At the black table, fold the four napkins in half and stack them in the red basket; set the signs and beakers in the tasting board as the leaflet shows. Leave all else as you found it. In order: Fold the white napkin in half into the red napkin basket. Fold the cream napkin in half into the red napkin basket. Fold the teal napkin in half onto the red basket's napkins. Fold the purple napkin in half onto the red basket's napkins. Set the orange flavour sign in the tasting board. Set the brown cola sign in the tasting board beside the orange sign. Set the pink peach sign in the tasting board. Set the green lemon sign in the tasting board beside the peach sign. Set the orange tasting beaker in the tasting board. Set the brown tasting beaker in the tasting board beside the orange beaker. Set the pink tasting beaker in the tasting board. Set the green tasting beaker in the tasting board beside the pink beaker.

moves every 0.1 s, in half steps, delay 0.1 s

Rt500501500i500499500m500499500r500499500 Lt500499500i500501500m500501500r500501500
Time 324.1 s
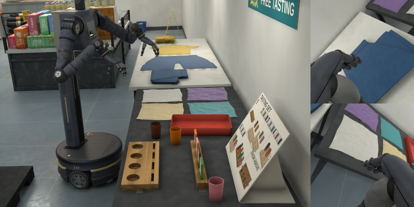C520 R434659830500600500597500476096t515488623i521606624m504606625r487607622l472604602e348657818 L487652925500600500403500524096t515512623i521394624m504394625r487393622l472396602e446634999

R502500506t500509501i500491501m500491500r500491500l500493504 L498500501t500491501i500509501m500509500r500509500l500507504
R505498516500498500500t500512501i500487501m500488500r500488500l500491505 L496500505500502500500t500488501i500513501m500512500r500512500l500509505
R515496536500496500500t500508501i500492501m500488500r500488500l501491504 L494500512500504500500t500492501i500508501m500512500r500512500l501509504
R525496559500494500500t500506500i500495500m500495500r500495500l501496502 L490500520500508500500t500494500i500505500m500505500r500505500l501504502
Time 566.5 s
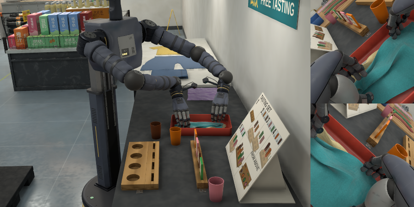C520 R535689685509599491514490401076t515502625i521592625m504592625r487592621l473592608e475621658 L573683686489599493532510594030t515477625i521433625m504432626r488432621l472429609e562622783

L503500510t500496500i500501500m500502500
L503502510t500497499i500503499m500503499
L502502509t500498500i500501500m500501500
L502502506
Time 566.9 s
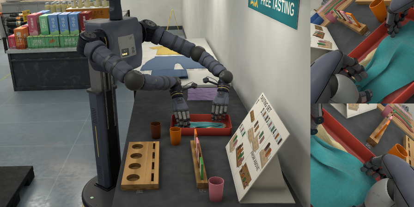C520 R535689685509599491514490402076t515502625i521592625m504592625r487592621l473592608e475621658 L574683688489599493532510594022t515472624i521435625m504435625r488434621l472431609e562622785

L502502506
L501504504i500499500
L500504503
L500506500
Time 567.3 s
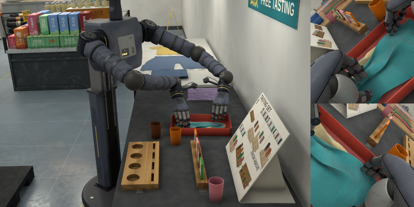C520 R535689685509599491514490401076t515502625i521592625m504592625r487592621l473592608e475621658 L574684689489599493532510594023t515472625i521434625m504434625r488434621l472431609e562622786

L500510500500502500500
L500514500
L500514500
L500510500
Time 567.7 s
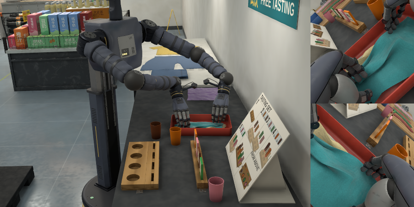C520 R535689685509599491514490401076t515502625i521592625m504592625r487592621l473592608e475621658 L574686689489599493533510594023t515472625i521434625m504434625r488434621l472431609e562623786

L500508500
L500508500
L500506500
L500506500497500500500
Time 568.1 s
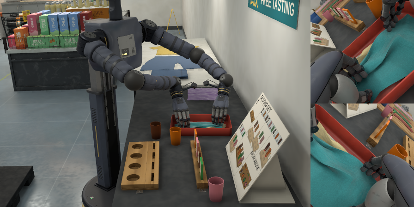C520 R535689685509599491514490402076t515502625i521592625m504592625r487592621l473592608e475621658 L574688689489599493533510594023t515472625i521434625m504434625r488434621l472431609e561624785

L500506500
hold
hold
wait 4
L498504497503500500500t500508500i500492500m500492500r500491500l500492500
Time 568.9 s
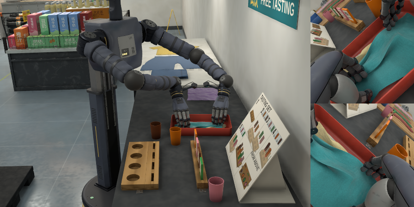C520 R535689685509599491514490401076t515502625i521592625m504592625r487592621l473592608e475621658 L574689689489599492533512594023t515472625i521434625m504434625r488434621l472431609e561625785

L496504495504500499500t500517500i500484500m500487500r500486500l501487500
L497502492504498499500t500523500i500477500m500481500r500479500l500481500
L498500494504498499500t500518500i500482500m500484500r500485501l501485499
L498500494m500487500r500488500
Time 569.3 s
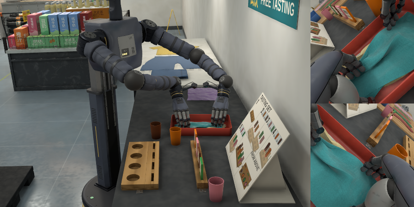C520 R535689685509599491514490401076t515502625i521592625m504592625r487592621l473592608e475621658 L574690688489599494532509594061t515491625i521414626m504418626r488416622l472413610e561625784

L498500491l500495498
L498500491503498500500
L498500494
L498500494
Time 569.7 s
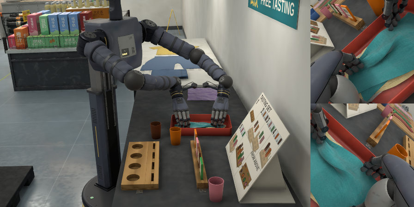C520 R535689685509599491514490401076t515502625i521592625m504592625r487592621l473592608e475621658 L573690687489599496531507595075t515498625i521408625m504408626r488408622l473409608e560625782

L498500494
L497498492502500499500
L497498492
L497500492501498502500
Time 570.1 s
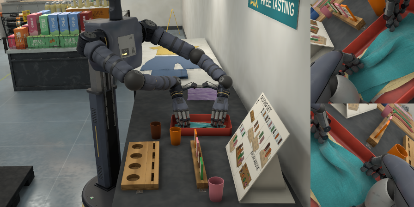C520 R535689685509599491514490402076t515502625i521592625m504592625r487592621l473592608e475621658 L573690685490599497531506595075t515498625i521408625m504408626r488408622l473409608e560624780

L498500494
L498500494
L501500494502500499500
L499500493502498499500
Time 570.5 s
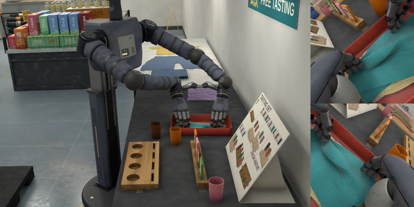C520 R535689685509599491514490402076t515502625i521592625m504592625r487592621l473592608e475621658 L572690684489599497530506595075t515498625i521408625m504408626r488408622l473409608e560624779

L498500494
L498500497
hold
hold
R500498500 L499496498
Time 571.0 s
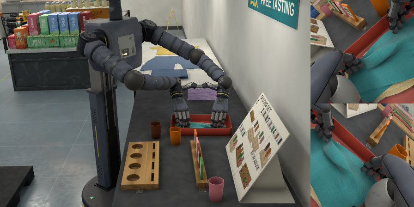C520 R535689685509599491514490402076t515502625i521592625m504592625r487592621l473592608e475621658 L572690683489599498529505595075t515498625i521408625m504408626r488408622l473409608e560624778

R500492500 L499492498
R500484500 L500484500
R500478500 L501478502
R498472501 L500472500
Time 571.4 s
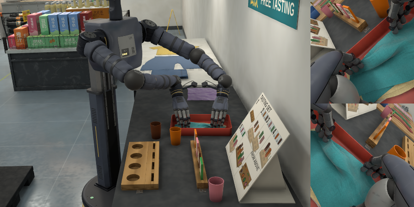C520 R535687685509599491514490402076t515502625i521592625m504592625r487592621l473592608e475620658 L572688683490599498530505595075t515498625i521408625m504408626r488408622l473409609e560623778

R498470501 L500470500e511480507
R500468500 L501468502
R498468501500502500500 L501466502
R497470502501502502500e506480495 L501468504
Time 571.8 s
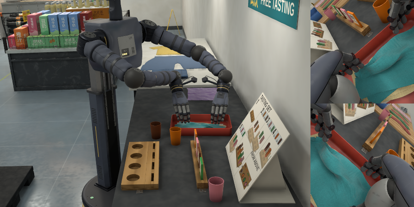C520 R535680686510599491514490401076t515502625i521592625m504592625r487592621l473592608e475618656 L572681683490599498529505595075t515498625i521408625m504408626r488408622l473409609e562620780

R495470506 L504468505499500498500
R495470509501500502500 L505468506
R493472511501502502500 L503468508499500498500
R491472512502502503500 L506470508499500498500
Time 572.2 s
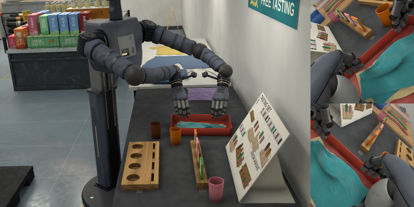C520 R534674687508599492513491401076t515502625i521592625m504592625r487592621l473592608e476614656 L573674684490599497529506595075t515498625i521408625m504408626r488408622l473409609e564617782

R490472513e507480499 L506470508498500497500
R490476513501502502500e512470499 L506472508
R491480512501502502500e511474501 L507478509499500498500
R495486509e508480501 L503486508
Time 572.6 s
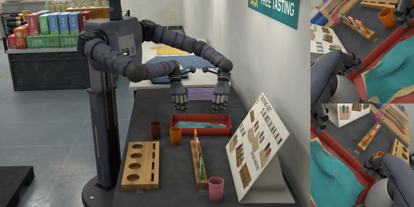C520 R532668690507600493512492401076t515502625i521592625m504592625r487592621l473592608e478610655 L575668686492600496529506595075t515498625i521408625m504408626r488408622l473409609e565614785

R496492505501500502500e507480499 L502490503499500498500
R498496501e504488499
L500498500
hold
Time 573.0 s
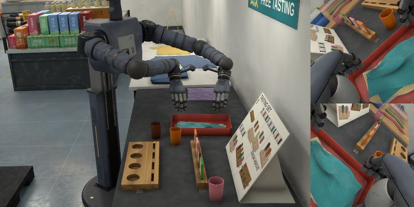C520 R531667691506600494512493401076t515502625i521592625m504592625r487592621l473592608e479607655 L575667687493600495530507595075t515498625i521408625m504408626r488408622l473409609e566613786

hold
Rt500502500i500495500m500496500r500496500l500495501 L499500498t500497500i500504500m500504500r500504500l500504501
R501502502503500500500t500510500i500488500m500488500r500488500l500487501 L499502496t500490500i500512500m500512500r500512500l500512501
R502504503504500499500t500510500i500488500m500488500r500488500 L499504493t500490500i500512500r500512500
R504506502506498498500t500510500i500488500m500488500r500488500l499493499 L499508488t500490500i500512500m500512500r500512500l499506499
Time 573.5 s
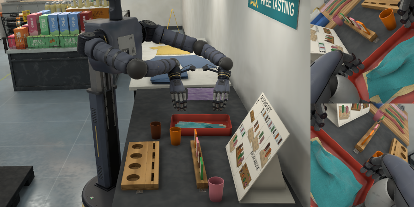C520 R531667691506600494512493401072t515503625i521589625m504589626r487590621l473588610e479607655 L575666686493600495530507595071t515496625i521411625m504411626r488410622l473413610e566613786

R507508502508498497500t500509500i500489500m500489500r500489500l499494499 L498510484498502501500t500491500i500511500m500511500r500511500l499507499
R507508502509498498500t500509500i500495500m500494500r500495500l500496500 L497512480t500491500i500505500m500506500r500505500l500503500
R507510502510498497500t500509500i500496500m500495500r500495500l500496500 L498512478t500496500r500504500l500504500
R506512505510498497500t500503499i500497499m500497499 L496514478501502502500t500497499i500504499m500503499
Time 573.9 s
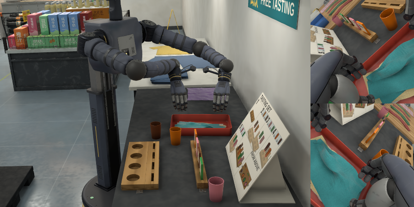C520 R533668692508600500513499401041t515517625i521573625m504573626r487573622l472575609e478608654 L575669683492600495530507595040t515482625i521427625m504427626r488427622l472425609e565615783

R506514505509498498500t500502500i500498500m500498500r500498500 L497516480t500497500i500503500m500502500
R508514504509498498500t500504499i500498500m500499500 L495516481498502501500t500495499i500502500m500502499
R507516502508498497500t500510498i500496499m500498499 L498518484t500489498i500504499m500503499
R505516504508500497500t500501500i500500501m500501500 L498518484t500499500i500499500m500501500
